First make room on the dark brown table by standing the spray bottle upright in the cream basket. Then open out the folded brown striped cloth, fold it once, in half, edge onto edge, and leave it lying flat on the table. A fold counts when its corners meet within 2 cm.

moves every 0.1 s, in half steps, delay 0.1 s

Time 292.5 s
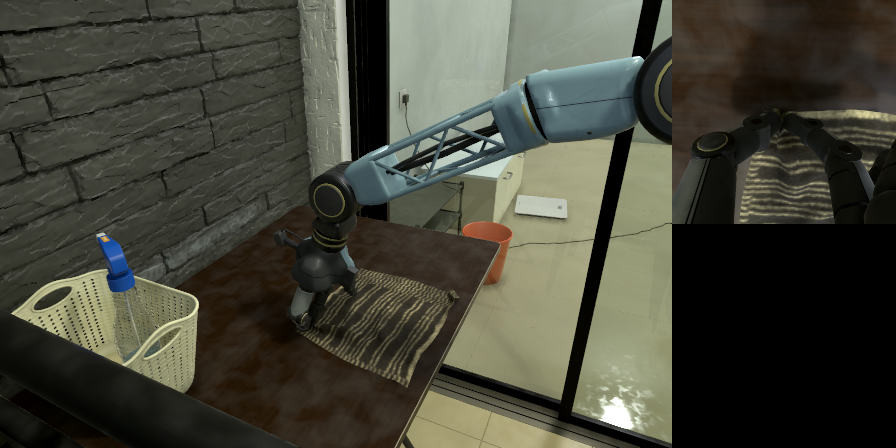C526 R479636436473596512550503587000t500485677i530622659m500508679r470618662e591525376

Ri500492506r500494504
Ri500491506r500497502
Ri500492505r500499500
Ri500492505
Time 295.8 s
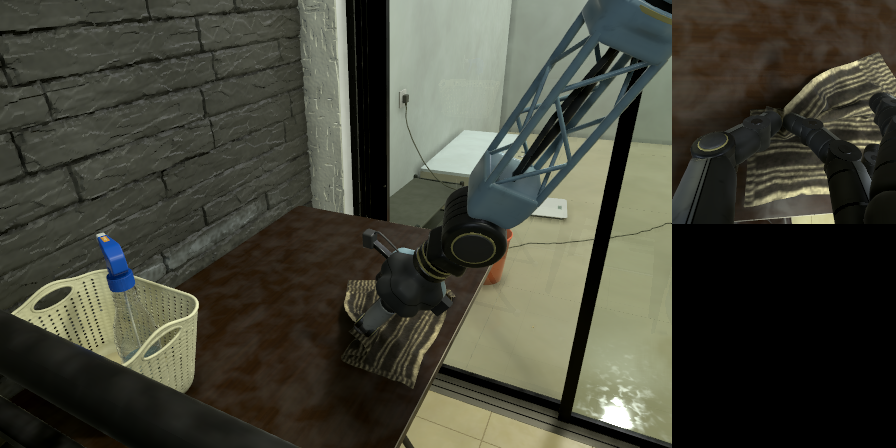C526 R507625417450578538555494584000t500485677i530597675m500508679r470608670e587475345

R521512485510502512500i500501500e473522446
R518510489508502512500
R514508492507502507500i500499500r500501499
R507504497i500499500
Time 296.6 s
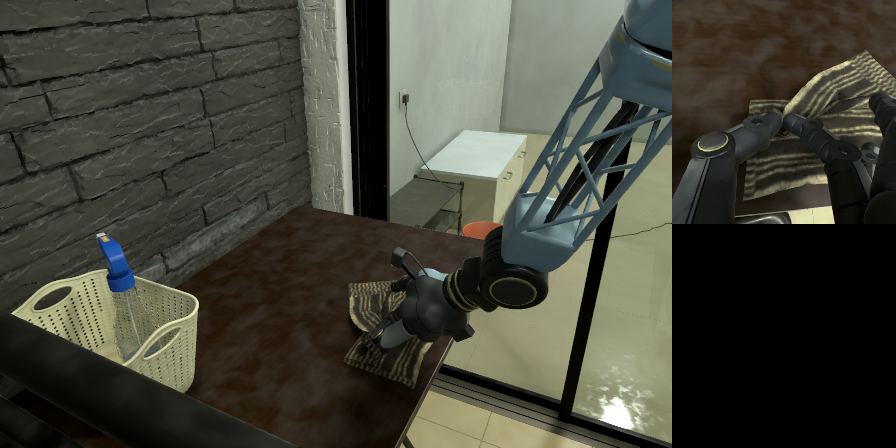C526 R512628414443569545557493582000t500485677i530597675m500508679r470605672e581480334

hold
hold
R507502495502500500500
R514506490
R517510485504502503500
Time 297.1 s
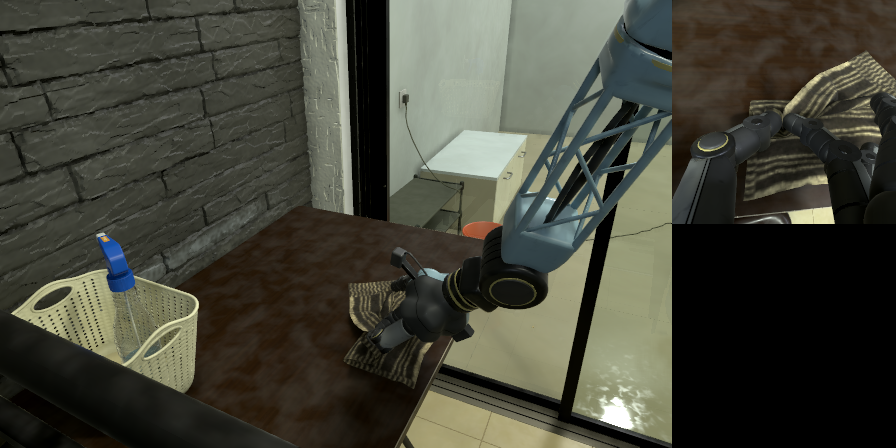C526 R512628413443569545557493582000t500485677i530598675m500508679r470605672e581480333

R519512487
R516510489504502503500
R514508492
R509506494
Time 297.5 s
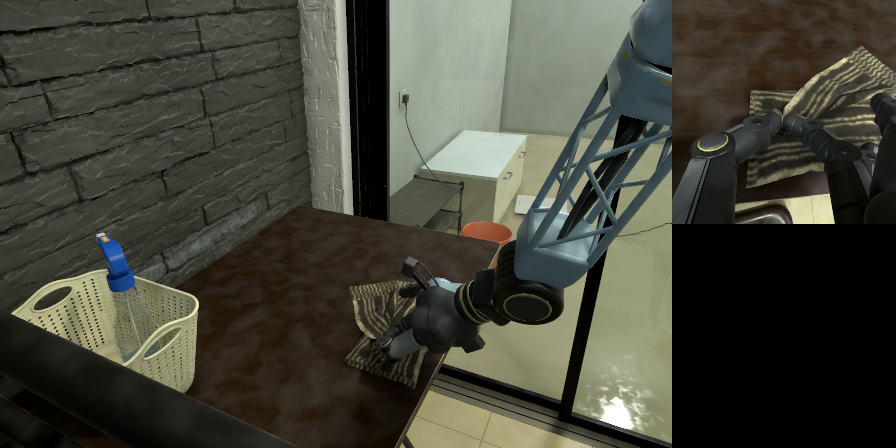C526 R516630411443567547558492581000t500485677i530598675m500508679r470605672e580481330

hold
hold
hold
Rt500507497i500503499m500491496r500504497
Rt500497498i500513493m500503498r500508495
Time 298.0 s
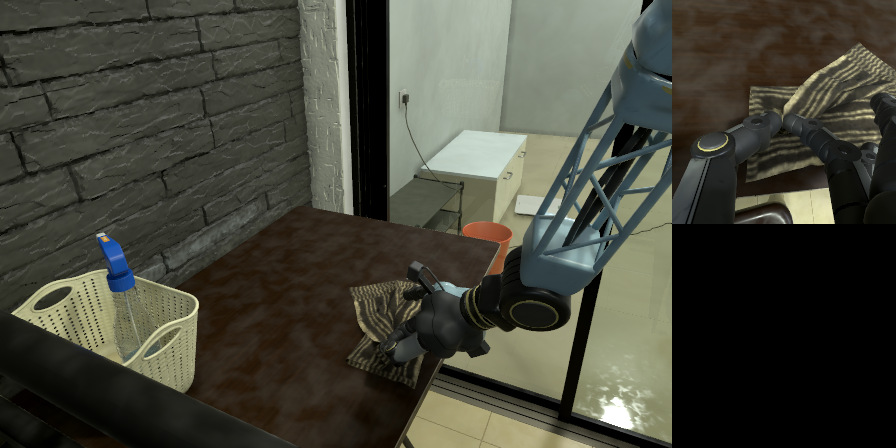C526 R517631410443567548558492581000t500485677i530598675m500508679r470605672e579482329

Rt500488499i500519488m500515499r500516488
Rt500484499i500516489m500519499
Ri500514489m500517500r500511492
Ri500510492m500509500
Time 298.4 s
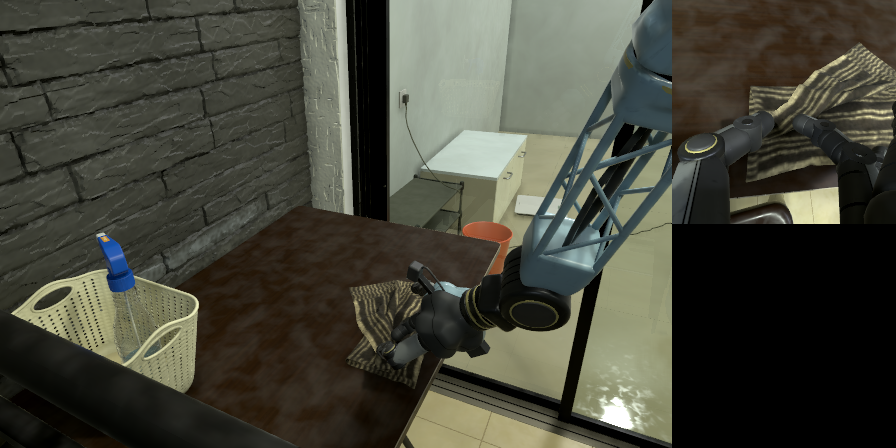C526 R517631410443567548558492581025t500474676i530616664m500523678r470615665e579482329

Rr500505496
Rr500506494
hold
Rr500504496
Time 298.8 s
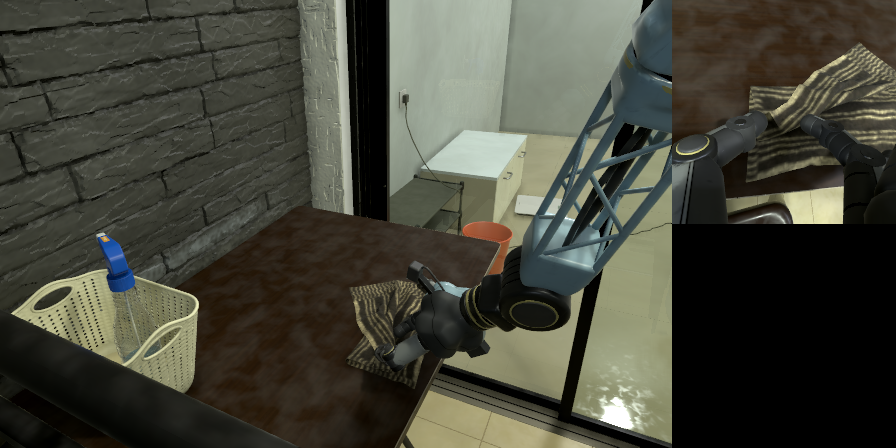C526 R517631410443567548558492581036t500469676i530625657m500529678r470621660e579482329

Rr500503497
Rr500503497
hold
R502490500r500503497
R504476499r500503497e506482491
R506462499500498500500r500503497
R506454503498496498500r500503497
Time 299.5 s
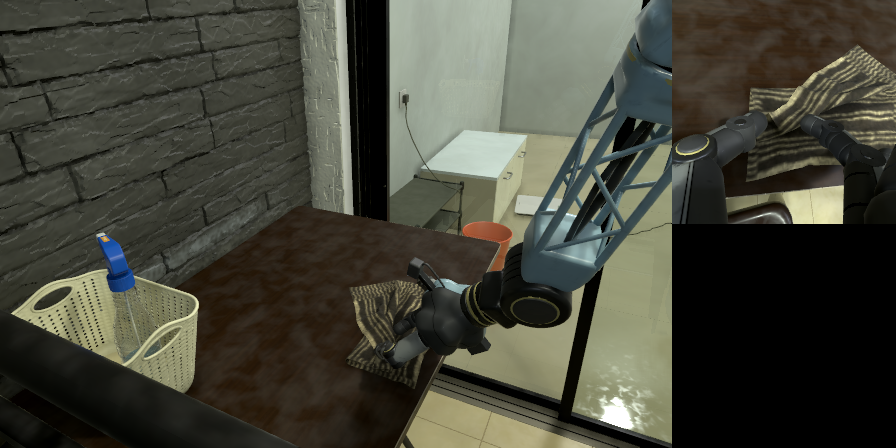C526 R517628410443566548558492581036t500469676i530625657m500529678r470618663e580480328

R499456518495490493500r500504496
R492468533492484488500
R488480545490480486500r500506495e549464598
R488486545490480486500e549476598
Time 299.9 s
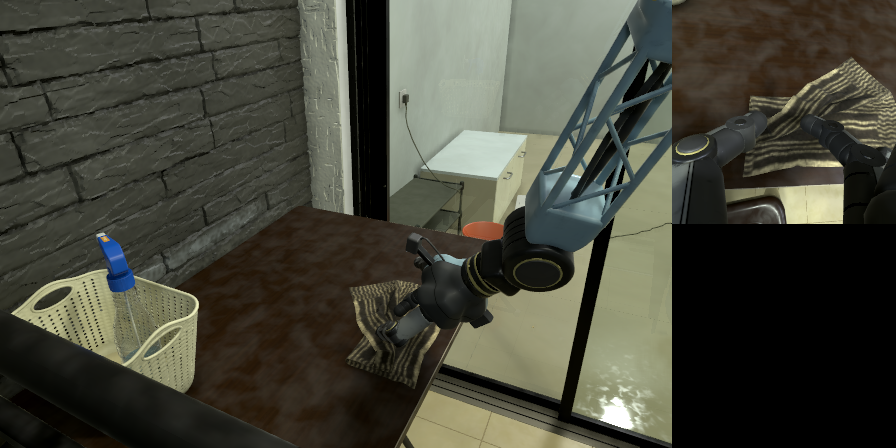C526 R517620413443570542552491585036t500469676i530625657m500529678r470615665e586471336

R489490539492482486500e555482603
R490494535492484488500r500505496e559488604
R490494531494486491500r500505496e557494600
R491496527494488491500r500505496e560498598
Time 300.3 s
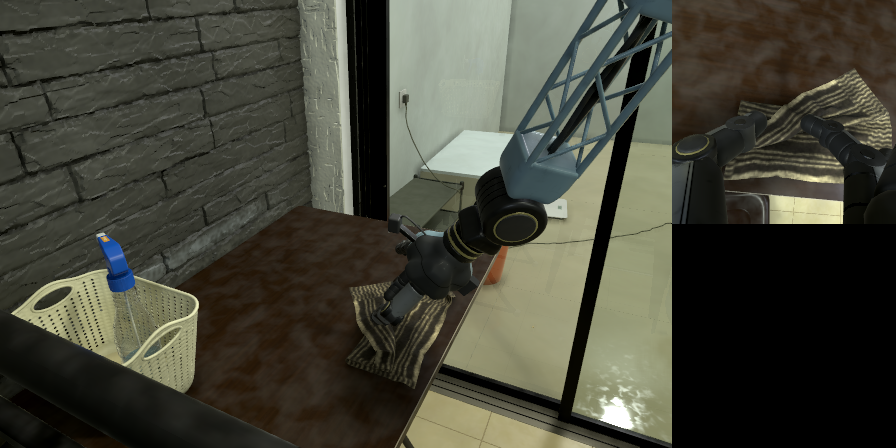C526 R515618421445577531540492591036t500469676i530625657m500529678r470619662e596467355

R492494523494488491500r500504496
R493496525493488493500
R491498525493490493500
R491494525495490493500
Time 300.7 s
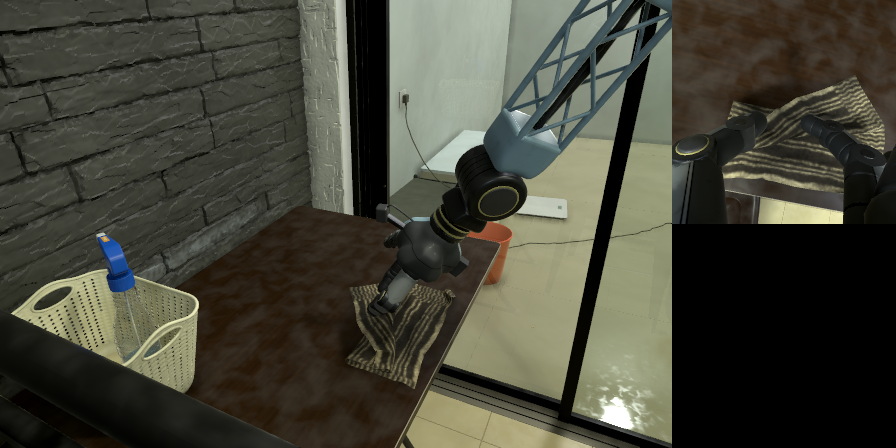C526 R513618426448582524532493594036t500469676i530625657m500529678r470623658e608468374

R491494525495490493500
R493494525495488493500
R490498533494486491500e569566590
R486500542492482488500e560584584
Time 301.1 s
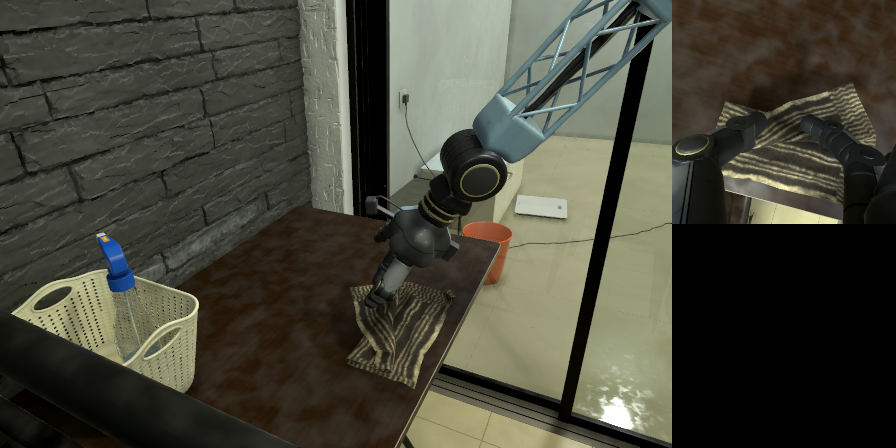C526 R511616431451586518525494597036t500469676i530625657m500529678r470624657e622475393

R485506548492480486500e546598573
R487512550494480487500
R488518547497480485500
R488520545497480485500
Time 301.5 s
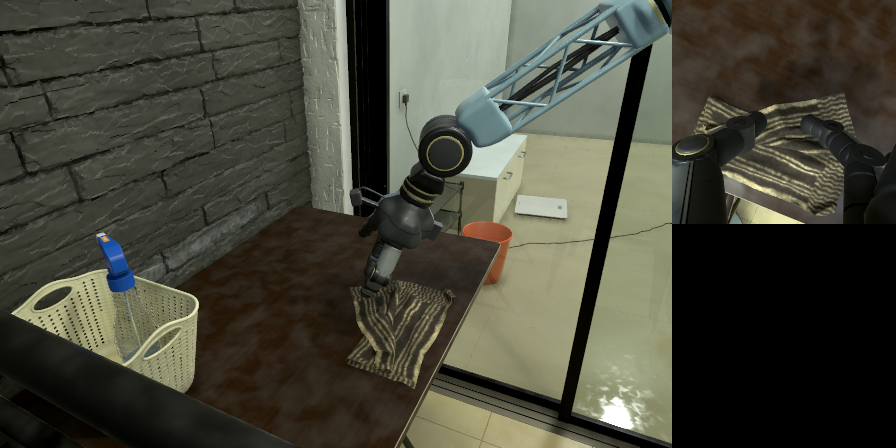C526 R508617440458591508511497599036t500469676i530625657m500529678r470624657e632493408

R488522547497480485500
R487522549499480486500
R486522544498482487500
R487520540498482487500
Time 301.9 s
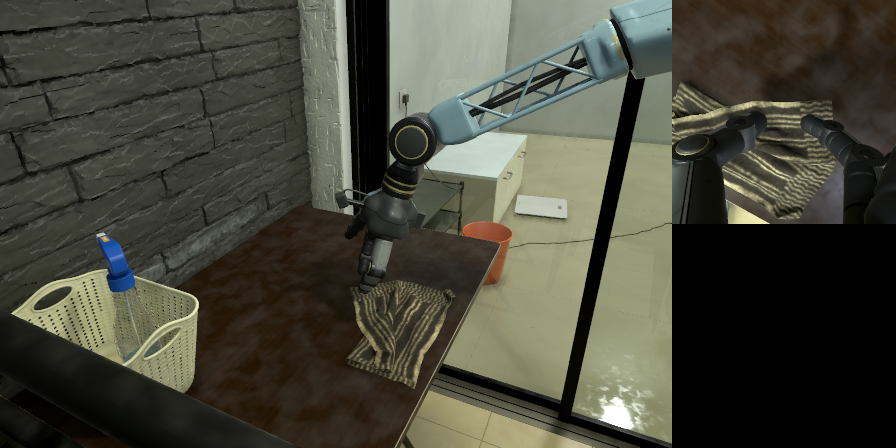C526 R506622450468595499496499600036t500469676i530625657m500529678r470624657e627511409

R492516535500486490500
R491510525499490492500
R496504513
hold
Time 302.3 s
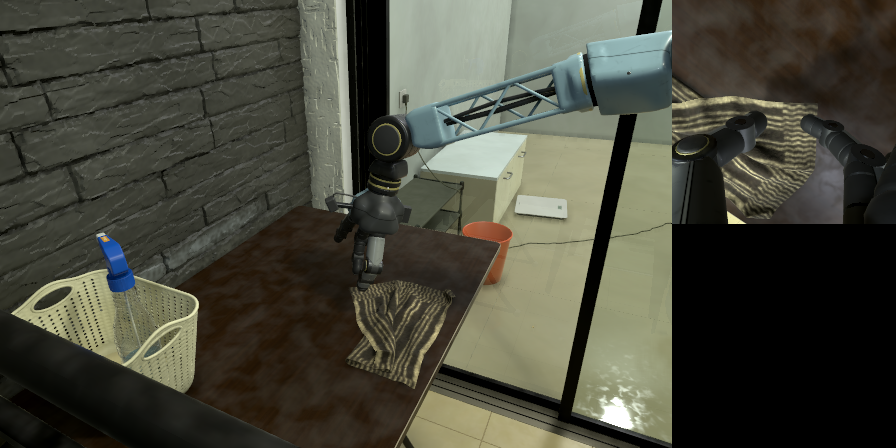C526 R505625457475597494485502599036t500469676i530625657m500529678r470624657e617526403

hold
hold
R500512502
R500526502
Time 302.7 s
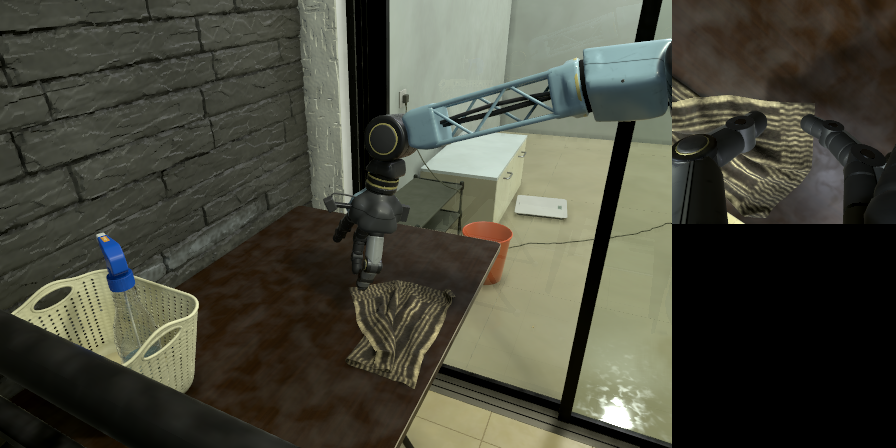C526 R504625458476597494485502599036t500469676i530625657m500529678r470624657e616527402

R500536502500502502500
R500536502
R500530502502502502500
R498528500
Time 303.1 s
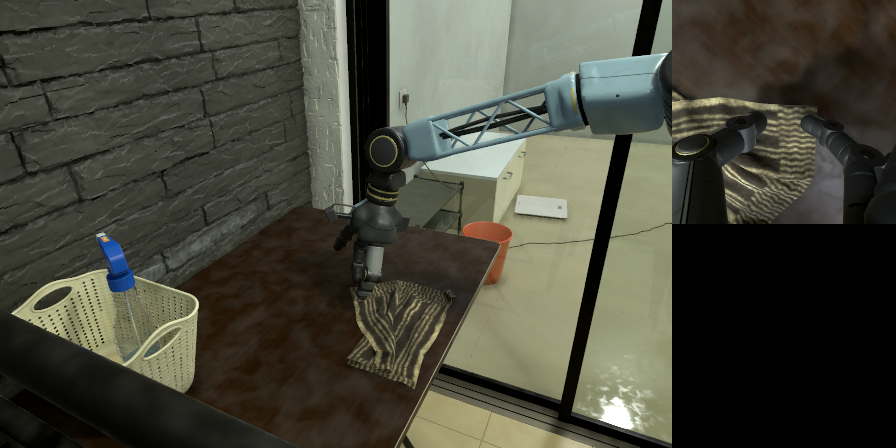C526 R504632458475597495485502599036t500469676i530625657m500529678r470624657e615532401

R500522500
R500516500
R500508500
hold
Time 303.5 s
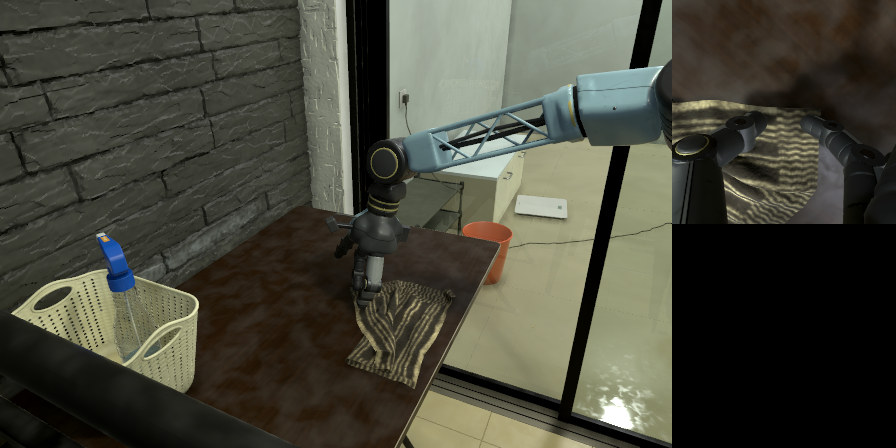C526 R504636458475597495486501599036t500469676i530625657m500528678r470624657e614535401

hold
Rt500503500m500497500
Rt500504500m500496500
hold
Rt500504500m500496500
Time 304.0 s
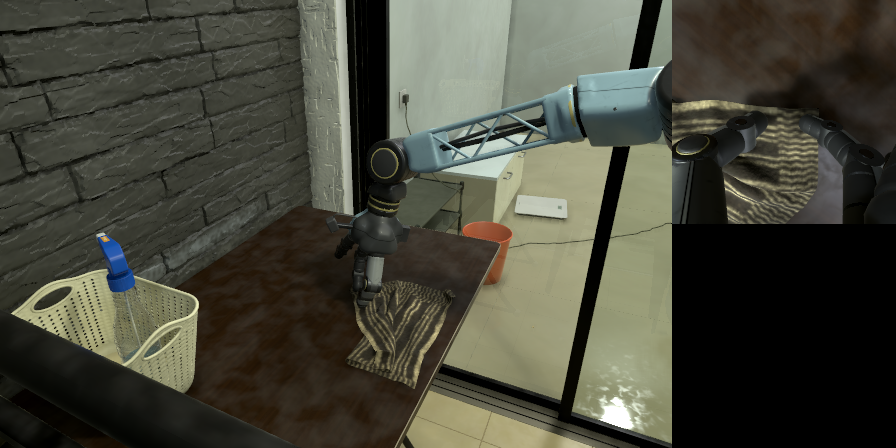C526 R504636458475597495486501599033t500470676i530625657m500526678r470624657e614535401

Rt500504500m500496500
Rt500504500m500496500
Rt500505500m500496500
Rm500496500
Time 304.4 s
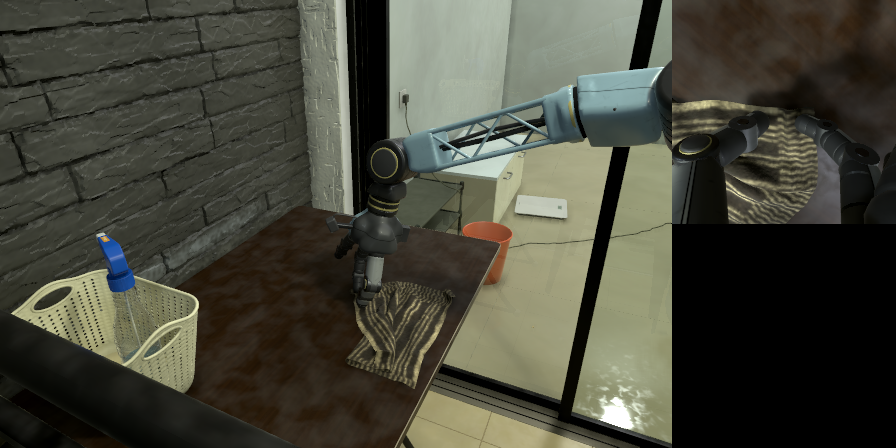C526 R504636458475597495486502599027t500472676i530625657m500522678r470624657e614535400

Rt500505500m500496500
Rt500505500m500496500
Rt500505500m500496500
Rt500506500m500496501
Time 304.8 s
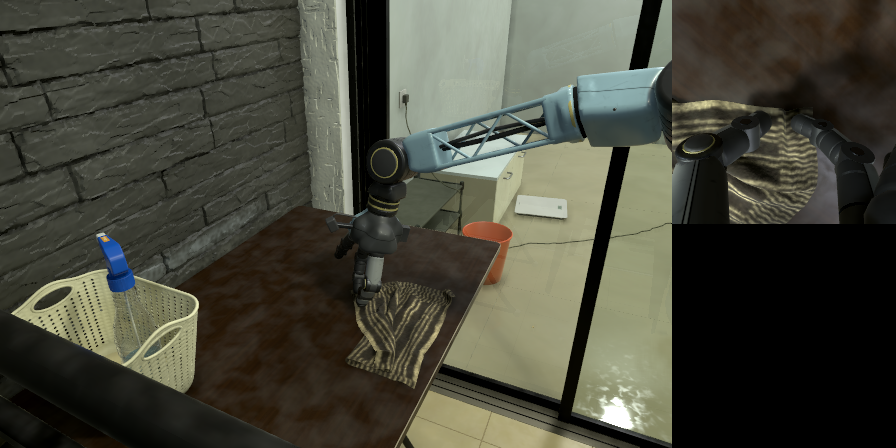C526 R504636458475597495486502599019t500475676i530625657m500517678r470624657e614535400

Rm500496500
Rt500506500m500495500
Rt500506500m500494500
Rt500506499m500495500
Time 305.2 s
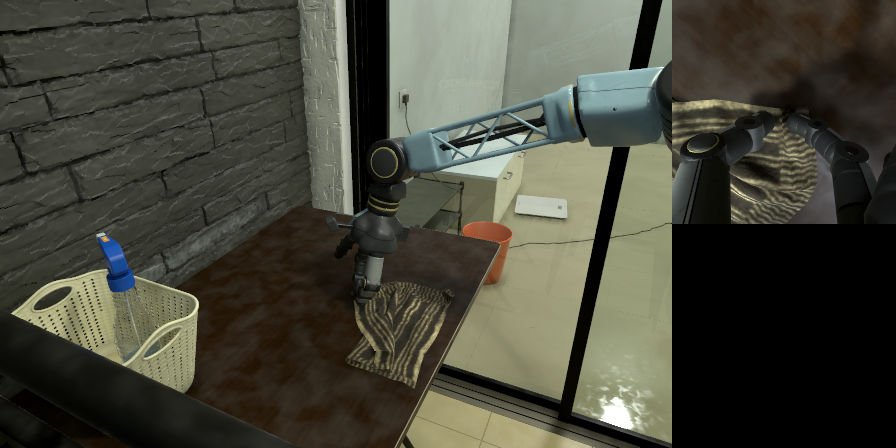C526 R504636458475597494486502599011t500478677i530625657m500512678r470624657e614535400

Rt500507499m500495500
Rm500494500
Rt500506500m500494500
Rt500505500
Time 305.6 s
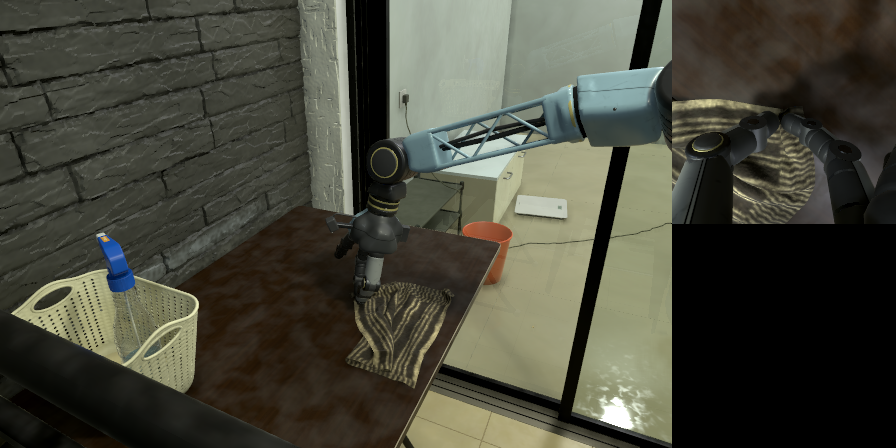C526 R504636458475597495486502599000t500483676i530625657m500506679r470624657e614535400

Rt500506499
Rt500507499
Rt500505498i500499501m500492497r500499501
Rt500510496i500495504m500485493r500495505
Rt500514494i500493506m500479489r500493506
R500510502i500493506m500479489r500493506
Ri500492506r500492506
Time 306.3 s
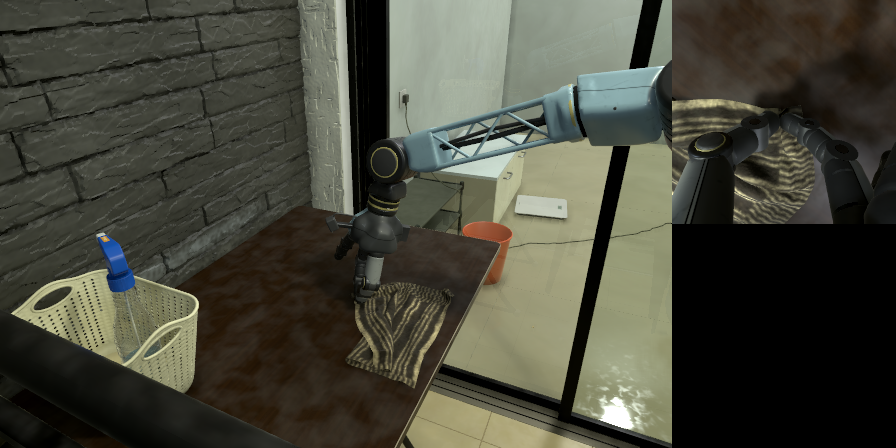C526 R504636458475597495486502599000t500484677i530621660m500505679r470621661e614535401

Rt500514494i500492506r500492506
Ri500492506r500492506
Ri500492505r500492505
Ri500493505r500493505
